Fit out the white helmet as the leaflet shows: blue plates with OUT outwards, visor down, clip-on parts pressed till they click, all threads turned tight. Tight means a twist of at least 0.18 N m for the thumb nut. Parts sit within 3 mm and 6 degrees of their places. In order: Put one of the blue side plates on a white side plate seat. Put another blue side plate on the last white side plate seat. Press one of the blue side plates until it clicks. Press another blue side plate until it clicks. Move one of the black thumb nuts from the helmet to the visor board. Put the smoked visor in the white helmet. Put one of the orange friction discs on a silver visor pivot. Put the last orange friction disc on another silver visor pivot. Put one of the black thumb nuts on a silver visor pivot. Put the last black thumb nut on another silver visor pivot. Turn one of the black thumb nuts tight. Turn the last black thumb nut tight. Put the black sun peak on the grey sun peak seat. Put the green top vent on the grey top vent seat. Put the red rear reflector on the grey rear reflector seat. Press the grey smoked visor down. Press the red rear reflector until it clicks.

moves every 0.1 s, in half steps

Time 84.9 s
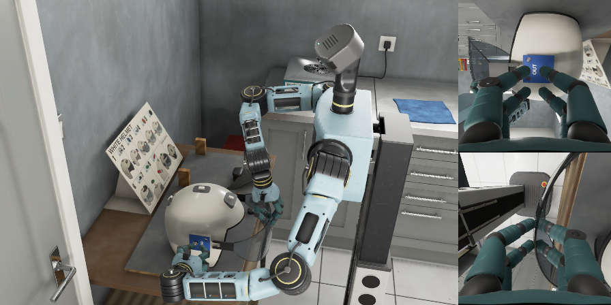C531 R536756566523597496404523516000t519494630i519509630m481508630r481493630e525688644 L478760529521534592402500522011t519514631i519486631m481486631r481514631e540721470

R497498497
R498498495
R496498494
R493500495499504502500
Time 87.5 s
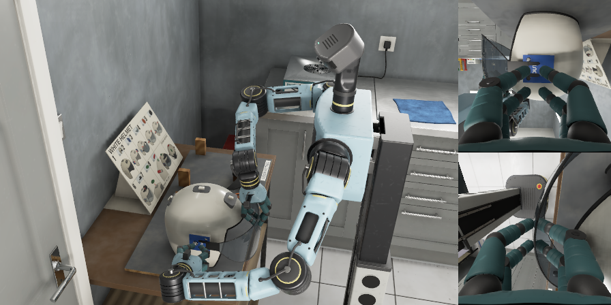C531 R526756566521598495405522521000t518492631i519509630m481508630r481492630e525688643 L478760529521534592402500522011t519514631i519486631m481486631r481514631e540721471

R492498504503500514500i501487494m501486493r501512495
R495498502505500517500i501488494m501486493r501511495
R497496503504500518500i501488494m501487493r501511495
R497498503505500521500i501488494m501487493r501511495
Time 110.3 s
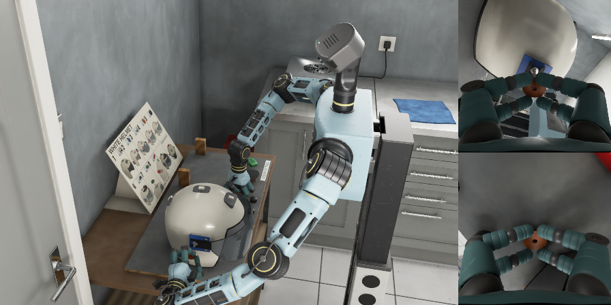C531 R512797650500600500410500544003t519491611i519510610m481510611r481490609e558697691 L473764534522500598458410509002t519509610i519490610m481489610r481510610e528726486

R502502501t500504496i500494496m500494495r500505497
hold
Rr500505497
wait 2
R502494501
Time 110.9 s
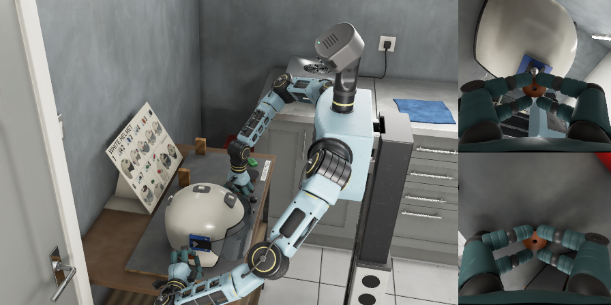C531 R511797650500600500410500544003t519491610i519510609m481510610r481490609e558697691 L473764534522500598458410509002t519509610i519490610m481489610r481510610e528726486

R500486500497500501500
R493474495495498509500
R485464488489494519500
R472456479481488534500
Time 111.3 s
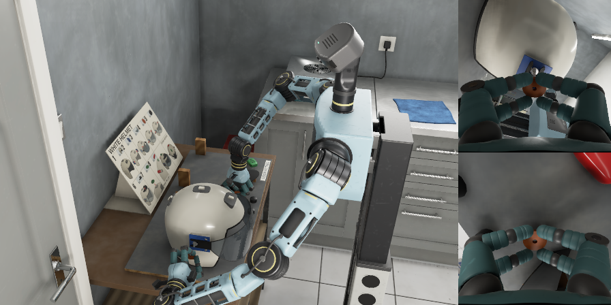C531 R510794649495600497410496543003t519491610i519510609m481510610r481490609e560695692 L473764534522500598458410509002t519509610i519490610m481489610r481510610e528726486

R459450468474480548500
R449450460467472560500
R443454452464464570500
R443458447462458575500
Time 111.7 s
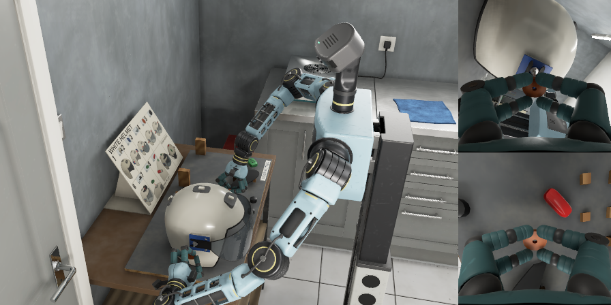C531 R502787644470593480408478534003t519491610i519510609m481510610r481490609e568694696 L473764534522500598458410509002t519509610i519490610m481489610r481510610e528726486

R447460447461454577500
R455462447464454576500
R462464452464454574500
R470466453465452572500
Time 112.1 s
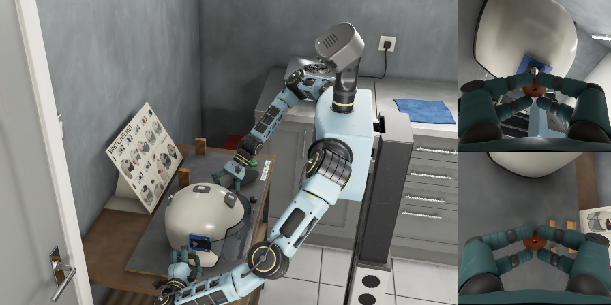C531 R493780634444565449419444518003t519491610i519510609m481510610r481490609e572696697 L473764534522500598458410509002t519509610i519490610m481489610r481510610e528726486

R478466456464450568500e465512485
R486464457464448563500e457520478
R494462457463446559500e451526471
R501458458463442555500
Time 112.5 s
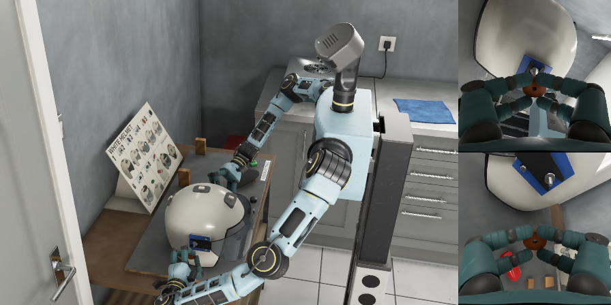C531 R490774626444533424439422511003t519491610i519510609m481510610r481490609e566698694 L473764534522500598458410509002t519509610i519490610m481489610r481510610e528726486

R506454460465438549500
R509456463468440541500
R512460468471444534500
R510468474476456525500
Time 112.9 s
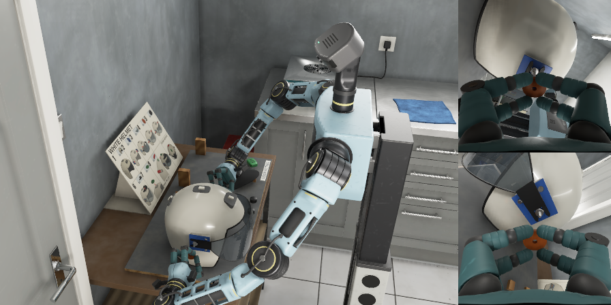C531 R491767621464510407453412509003t519491610i519510609m481510610r481490609e557703688 L473764534522500598458410509002t519509610i519490610m481489610r481510610e528726486

R509474482480468518500
R506484489490480511500
L504498501
hold
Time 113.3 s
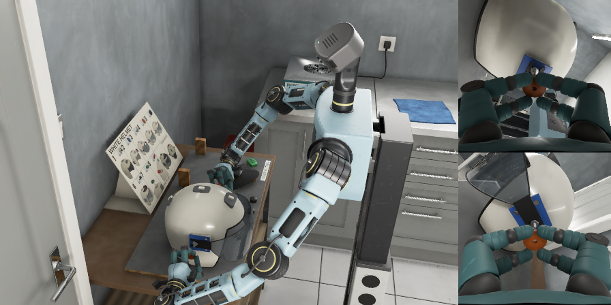C531 R492764618478500402459409509003t519491610i519510609m481510610r481490609e553705683 L473764534522500598458410509002t519509610i519490610m481489610r481510610e528726486

R503498499
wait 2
R501498496 L504498506
R499500491 L505498510
R497500480 L508498520
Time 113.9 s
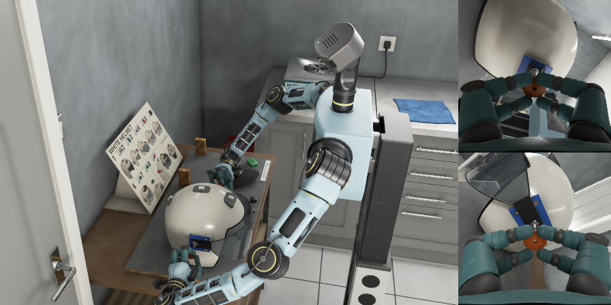C531 R492764618479500402459409509003t519491610i519510609m481510610r481490609e552705683 L473764534522500598458410509002t519509610i519490610m481489610r481510610e528726486

R495500473500502500500 L509496527
R495500468 L512496532
R495500468 L511498534
R495500473 L509498527
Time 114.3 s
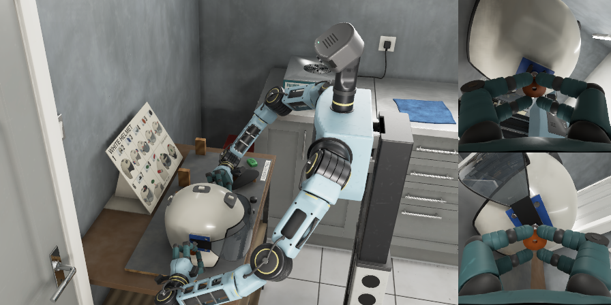C531 R491764613478500402459409509003t519491610i519510609m481510610r481490609e551706682 L475764539522500598458410509002t519509610i519490610m481489610r481510610e530727485

R497498480 L508498520
hold
hold
hold
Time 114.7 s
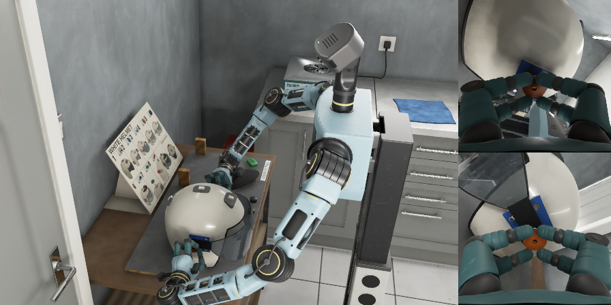C531 R490764611478500403459409510003t519491610i519510609m481510610r481490609e551707681 L475764541522500598458410509002t519509610i519490610m481489610r481510610e531728485

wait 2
R503500499 L501500503
L503500503
R501500496 L502500505
R502500494 L504500506
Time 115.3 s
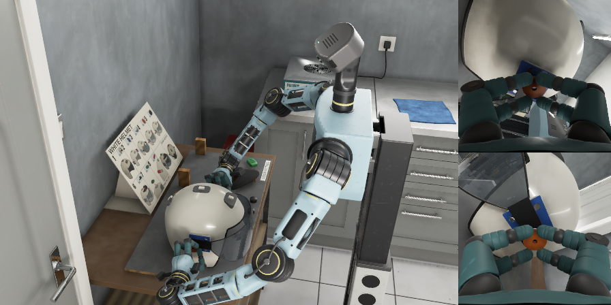C531 R490764610478500403459409510003t519491610i519510609m481510610r481490609e551707681 L475764542522500598458410509002t519509610i519490610m481489610r481510610e531728486

R501498492 L505498508
R500498487500502500500 L506498513
R498498487 L506498513
R498500487 L505498515
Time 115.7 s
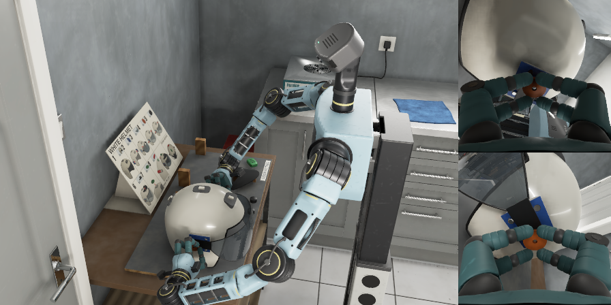C531 R490764609477500403459409510003t519491610i519510609m481510610r481490609e550707681 L475764543522500598458410509002t519509610i519490610m481489610r481510610e531728486

R500500487 L506500513
R500498489 L504498512
R501498492 L505498508
R500498494 L504498506
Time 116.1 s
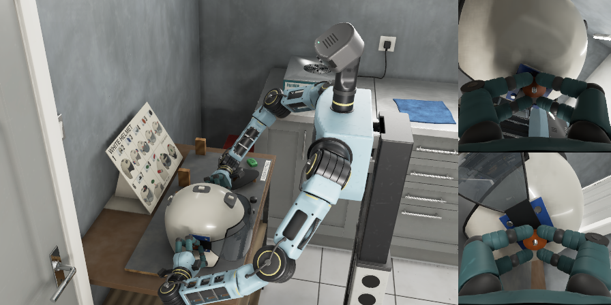C531 R489764607477500403459409510003t519491610i519510609m481510610r481490609e550707680 L476764545522500598458410509002t519509610i519490610m481489610r481510610e532729486

hold
hold
hold
Rt500504497i500495497m500495496
Rt500501498i500498498m500498497r500502498 Lt500500498i500502498m500503497r500498498
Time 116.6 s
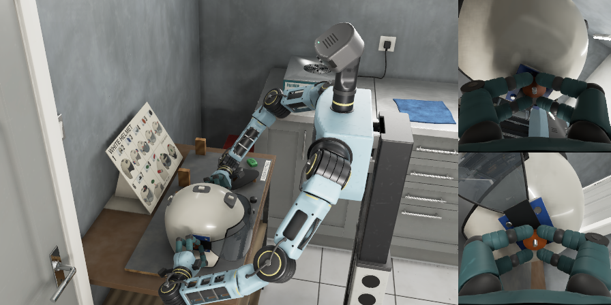C531 R489764607477500403459409510003t519491610i519510609m481510610r481490609e550707680 L476764545522500598458410509002t519509610i519490610m481489610r481510610e532729486

Rt500495499i500504499m500504498r500496499 Lt500506499i500496499m500497498r500504499
Rt500491499i500508499m500508499r500492500 Lt500509500i500492500m500493499r500508500
Rt500491500i500508500m500508500r500491500 Lt500509500i500491500m500492500r500508500
Lt500505500i500494500
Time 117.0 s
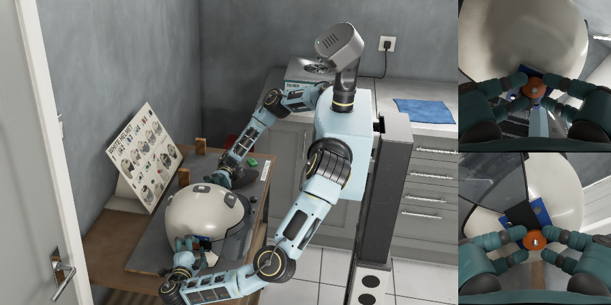C531 R489764606477500403459409510018t519483609i519517609m481517609r481483609e550707680 L476764545522500598458410509018t519518609i519483609m481483609r481517609e532729486

Rr500497500
hold
hold
hold
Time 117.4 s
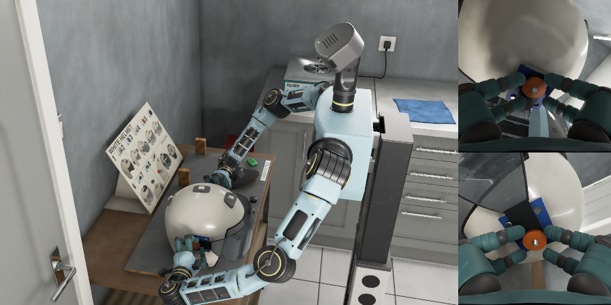C531 R489764606477500403459409510021t519481609i519518609m481519609r481481609e550707680 L476764545522500598458410509021t519519609i519481609m481482609r481519609e532729486

hold
hold
hold
hold
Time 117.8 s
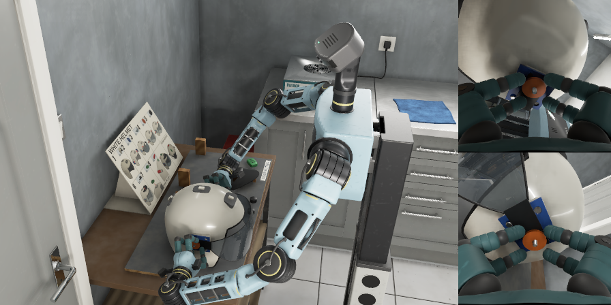C531 R489764606477500403459409510021t519481609i519518609m481519609r481481609e550707680 L476764545522500598458410509021t519519609i519481609m481482609r481519609e532729486

hold
hold
hold
hold
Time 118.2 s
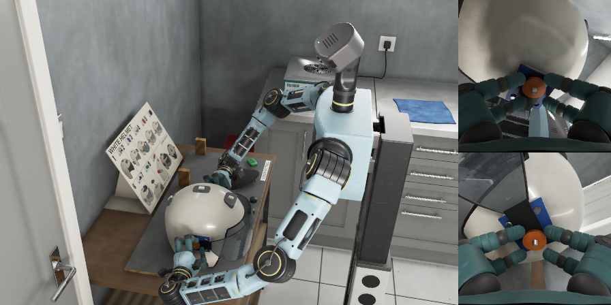C531 R489764606477500403459409510021t519481609i519518609m481519609r481481609e550707680 L476764545522500598458410509021t519519609i519481609m481482609r481519609e532729486

hold
hold
R504498506 L501498496
R506498513 L500498489
R508498524501498503500 L496496477498502499500
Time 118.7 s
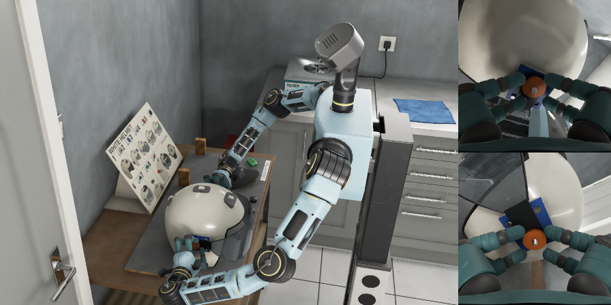C531 R489764607477500403459409510021t519481609i519518609m481519609r481481609e550707680 L476764545522500598458410509021t519519609i519481609m481482609r481519609e532729486

R511498534502498505500 L494490470496506499500
R514496543508494514500 L492474469488512493500
R518494549513490524500 L490454475478520490500
R520490550522482540500e502470518 L493426495466530483500
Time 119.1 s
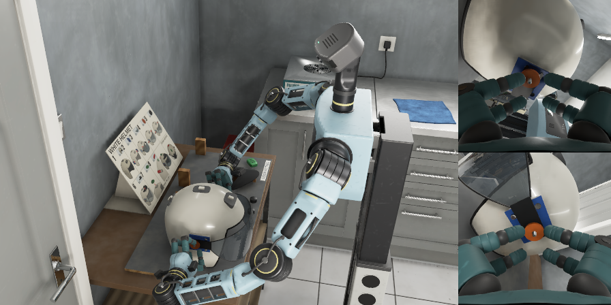C531 R491764613479502402464407506021t519481609i519518609m481519609r481481609e552706682 L474761540527504596456412516021t519519609i519481609m481482609r481519609e529726484

R521488548529476553500e500462517 L496402518454538481500
R521484546534472564500e499456519 L503382544446540478500
R523480542537468569500 L511372564440540478500
R523478542537464573500 L525372584437536481500
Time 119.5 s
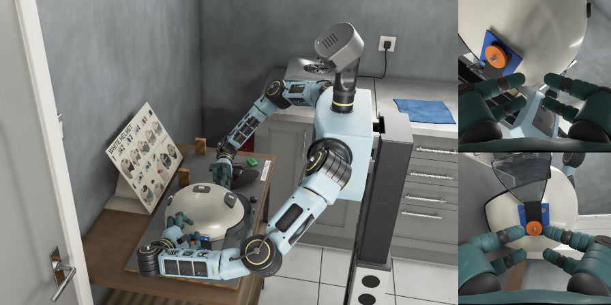C531 R494762621490514401495401487021t519481609i519518609m481519609r481481609e552699686 L474745545548524585453425548021t519519609i519481609m481482609r481519609e522717482

R524478541537460573500 L536378600435532485500
R525478541535456574500 L550392614434526489500
R526476539533454572500 L561410625432522494500
R524476541531450571500 L573432633432516499500
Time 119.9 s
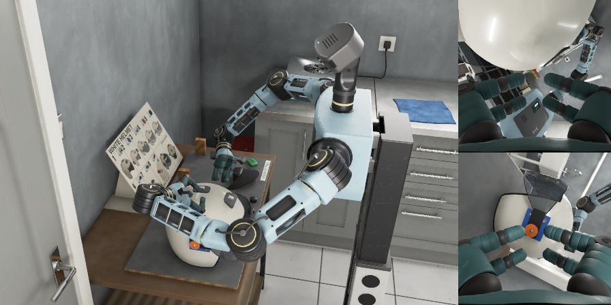C531 R498759627503531405539412472021t519481609i519518609m481519609r481481609e554692690 L481728562563547562459452577021t519519609i519481609m481482609r481519609e512709488

R524476541530448570500 L580454638432512505500
R524476541528446568500 L588482639434506512500
R524476541528446568500e510454512 L590506637436502517500
R522476540527442565500 L592532634440496525500
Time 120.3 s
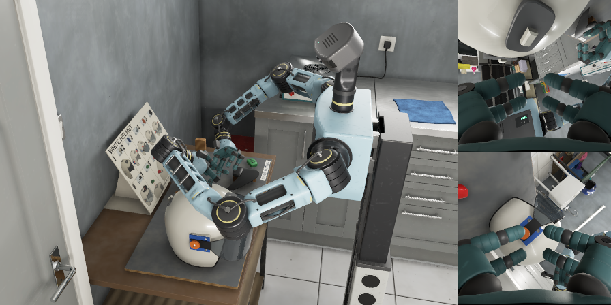C531 R502756634513549414576439477021t519481609i519518609m481519609r481481609e557685692 L493724583563568537465483592021t519519609i519481609m481482609r481519609e504703503

R522476540527440565500 L591552629445494529500
R522476540526438563500 L588574620451490535500
R522476540527436561500 L583592611457488537500
R520476539528434557500 L579608599463488542500
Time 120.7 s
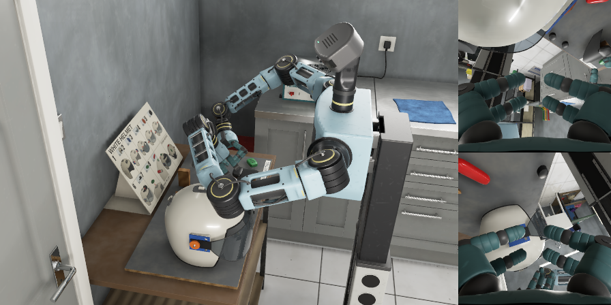C531 R505753641519566428596472500021t519481609i519518609m481519609r481481609e560679695 L506734603549586515463505593021t519519609i519481609m481482609r481519609e501701522

R520476539527432555500 L575620591471486545500
R517478540528432553500e524484511 L569630580478486547500
R517478540528430551500 L564636570483484547500
R515478540529428549500 L557640559489486547500
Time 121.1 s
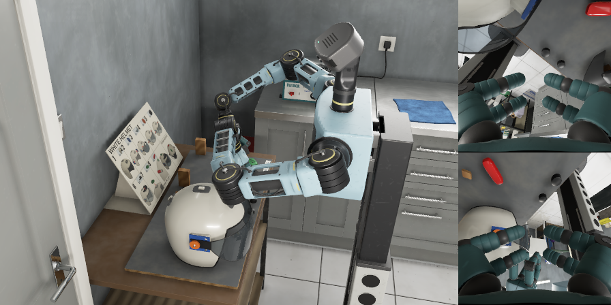C531 R507750648521580443595496530021t519481609i519518609m481519609r481481609e565675697 L516752616530595504455510589021t519519609i519481609m481482609r481519609e505702538

R515478542532426546500 L550640548492488544500
R515476542533426544500 L540628536496490539500
R515476542534426540500 L529610526499492532500
R515476542535424538500 L519582513
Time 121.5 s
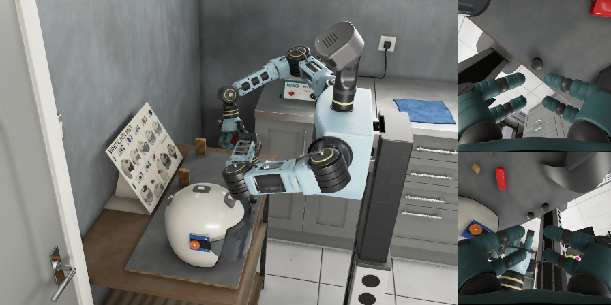C531 R510747656515594469571512569021t519481609i519518609m481519609r481481609e570672698 L523775624505600500448503585021t519519609i519481609m481482609r481519609e512707549

R513478541536424535500 L511556506502498511500
R512480538534430529500 L504532499
R511482534532440524500
R507484526525452520500
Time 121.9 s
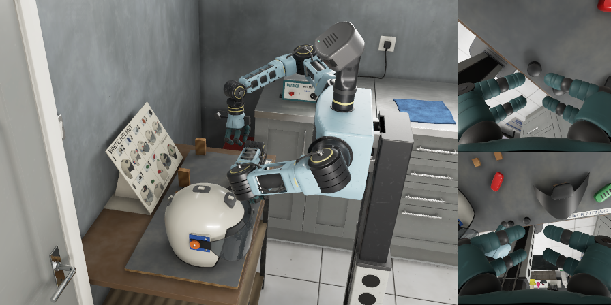C531 R511744663506599491537506593021t519481609i519518609m481519609r481481609e576671700 L524783625500600500447500585021t519519609i519481609m481482609r481519609e514710551

R506488517519466513500
R505492510512480509500
hold
hold
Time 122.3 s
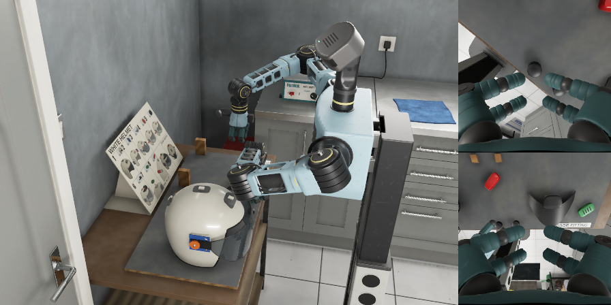C531 R512742666500600500522500598021t519481609i519518609m481519609r481481609e578671701 L524783625500600500447500585021t519519609i519481609m481482609r481519609e514710551

hold
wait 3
R502498494 L499500496
hold
hold
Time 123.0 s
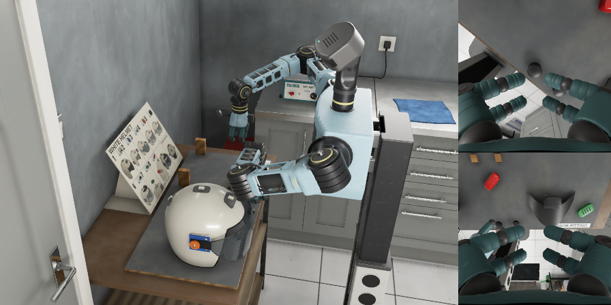C531 R512742666500600500522500598021t519481609i519518609m481519609r481481609e578671701 L523783625500600500447500585021t519519609i519481609m481482609r481519609e514710551

L501498496
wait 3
L501506496
L501516496
L501532496
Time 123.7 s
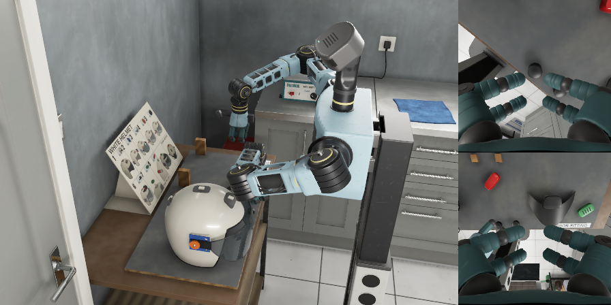C531 R512742666500600500522500598021t519481609i519518609m481519609r481481609e578671701 L523784625500600500447500585021t519519609i519481609m481482609r481519609e514710550

L501544498
L501554498
L501556498
L501548498500500500500
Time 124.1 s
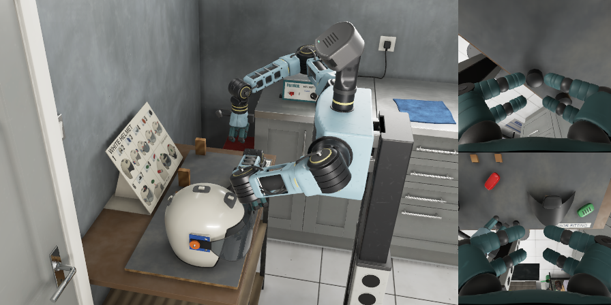C531 R512742666500600500522500598021t519481609i519518609m481519609r481481609e578671701 L523790625500600500447500585021t519519609i519481609m481482609r481519609e517713552

L501538496
L501524496
L501516496
hold
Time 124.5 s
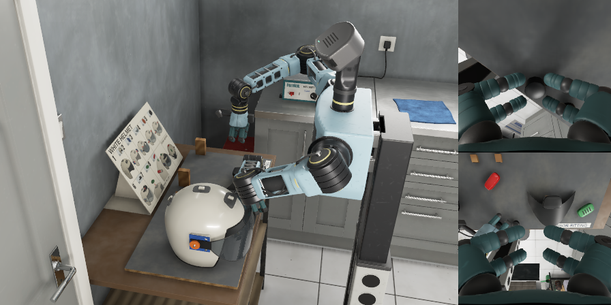C531 R512742666500600500522500598021t519481609i519518609m481519609r481481609e578671701 L523797625500600500447500585021t519519609i519481609m481482609r481519609e519715553

hold
hold
L503498499
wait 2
Lt500495500i500505500m500505500r500495500
hold
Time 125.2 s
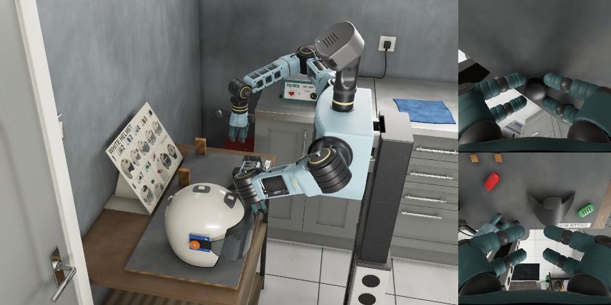C531 R512742666500600500522500598021t519481609i519518609m481519609r481481609e578671701 L523797625500600500447500585021t519518609i519481609m481482609r481518609e520715553

Lt500495500i500505500m500505500r500495500
Lt500495500i500505500m500505500r500495500
Lt500495500i500505500m500505500r500495500
Lt500495500i500505500m500505500r500495500
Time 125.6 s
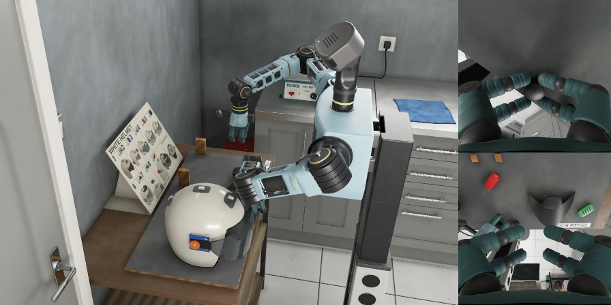C531 R512742666500600500522500598021t519481609i519518609m481519609r481481609e578671701 L523797625500600500447500585006t519511609i519488609m481489609r481511609e520715553

Lt500495500i500505500m500505500r500495500
Lt500501500i500505500m500500499r500495500
Lt500499500i500503500m500501500r500497500
Lt500498498i500502497m500503497r500498497
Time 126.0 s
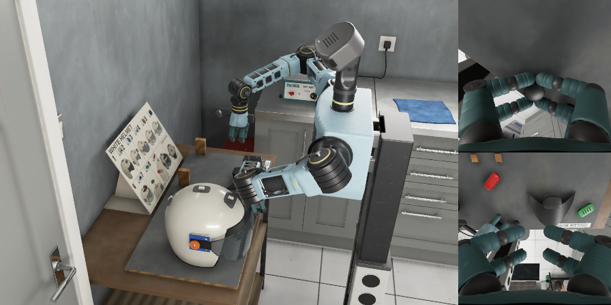C531 R512742666500600500522500598021t519481609i519518609m481519609r481481609e578671701 L523797625500600500447500585000t519509609i519493610m481490610r481507610e520715553

Lt500495497i500504496m500507496r500496496
Lt500495496i500506494m500508494r500494494
Li500506496m500507496r500494496
Li500506496m500506496r500494496
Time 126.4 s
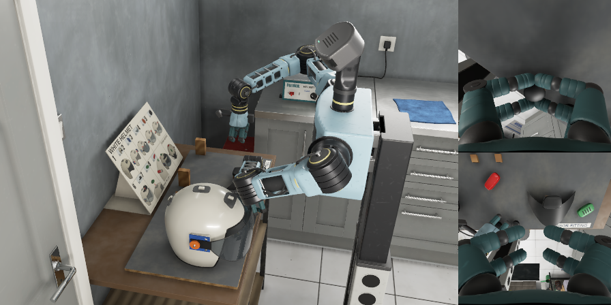C531 R512742666500600500522500598021t519481609i519518609m481519609r481481609e578671701 L523797625500600500447500585000t519506608i519493608m481493608r481507608e520715553

hold
hold
L501494498
L501486498
